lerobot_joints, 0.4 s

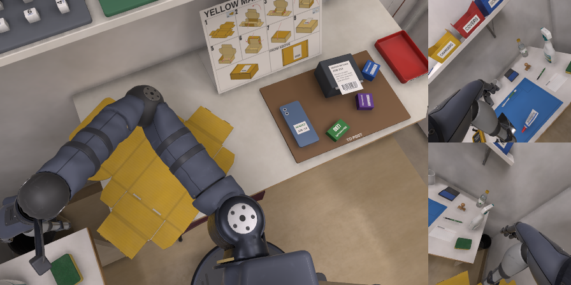R joints 102 64 -64 115 82 -98 49, 481 -280 1210, 0 0 -100, 100 0 0, 96, tips 15 -12 123, 21 106 124, 4 106 125, -13 107 122, -28 104 102. L joints 116 54 -76 125 88 -98 70, 436 182 1207, 0 0 -100, -100 0 0, 96, tips 15 12 123, 21 -106 124, 4 -106 125, -13 -107 122, -28 -104 102. Torso joints 698. Base. Camera 134 -137 1945, -6 -35 -94, -98 18 0
{"right_j1.pos": 102.3, "right_j2.pos": 63.7, "right_j3.pos": -63.6, "right_j4.pos": 115.3, "right_j5.pos": 82.0, "right_j6.pos": -98.2, "right_j7.pos": 48.6, "right_grip.pos": 100, "right_thumb_x.pos": 14.9, "right_thumb_y.pos": -12.0, "right_thumb_z.pos": 123.1, "right_index_x.pos": 21.1, "right_index_y.pos": 105.6, "right_index_z.pos": 124.2, "right_middle_x.pos": 3.9, "right_middle_y.pos": 106.3, "right_middle_z.pos": 125.3, "right_ring_x.pos": -12.5, "right_ring_y.pos": 106.7, "right_ring_z.pos": 121.6, "right_little_x.pos": -28.1, "right_little_y.pos": 104.4, "right_little_z.pos": 102.2, "left_j1.pos": 116.1, "left_j2.pos": 53.5, "left_j3.pos": -76.2, "left_j4.pos": 124.6, "left_j5.pos": 87.5, "left_j6.pos": -97.8, "left_j7.pos": 70.2, "left_grip.pos": 100, "left_thumb_x.pos": 15.1, "left_thumb_y.pos": 12.0, "left_thumb_z.pos": 123.1, "left_index_x.pos": 21.1, "left_index_y.pos": -105.7, "left_index_z.pos": 124.2, "left_middle_x.pos": 4.0, "left_middle_y.pos": -106.2, "left_middle_z.pos": 125.3, "left_ring_x.pos": -12.5, "left_ring_y.pos": -106.9, "left_ring_z.pos": 121.5, "left_little_x.pos": -28.1, "left_little_y.pos": -104.4, "left_little_z.pos": 102.2, "t1.pos": 697.8, "forward.pos": 0.0, "left.pos": 0.0, "turn_left.pos": 0.0}

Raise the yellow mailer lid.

{"right_j1.pos": 102.4, "right_j2.pos": 63.8, "right_j3.pos": -63.5, "right_j4.pos": 115.4, "right_j5.pos": 82.1, "right_j6.pos": -98.2, "right_j7.pos": 48.5, "right_grip.pos": 100, "right_thumb_x.pos": 14.9, "right_thumb_y.pos": -12.0, "right_thumb_z.pos": 123.1, "right_index_x.pos": 21.1, "right_index_y.pos": 105.6, "right_index_z.pos": 124.3, "right_middle_x.pos": 3.9, "right_middle_y.pos": 106.3, "right_middle_z.pos": 125.3, "right_ring_x.pos": -12.6, "right_ring_y.pos": 106.7, "right_ring_z.pos": 121.6, "right_little_x.pos": -28.2, "right_little_y.pos": 104.3, "right_little_z.pos": 102.2, "left_j1.pos": 116.1, "left_j2.pos": 53.3, "left_j3.pos": -76.2, "left_j4.pos": 124.6, "left_j5.pos": 87.5, "left_j6.pos": -97.8, "left_j7.pos": 70.4, "left_grip.pos": 100, "left_thumb_x.pos": 15.1, "left_thumb_y.pos": 12.0, "left_thumb_z.pos": 123.1, "left_index_x.pos": 21.1, "left_index_y.pos": -105.7, "left_index_z.pos": 124.2, "left_middle_x.pos": 4.0, "left_middle_y.pos": -106.2, "left_middle_z.pos": 125.3, "left_ring_x.pos": -12.5, "left_ring_y.pos": -106.9, "left_ring_z.pos": 121.6, "left_little_x.pos": -28.1, "left_little_y.pos": -104.4, "left_little_z.pos": 102.2, "t1.pos": 697.8, "forward.pos": 0.0, "left.pos": 0.0, "turn_left.pos": -11.1}
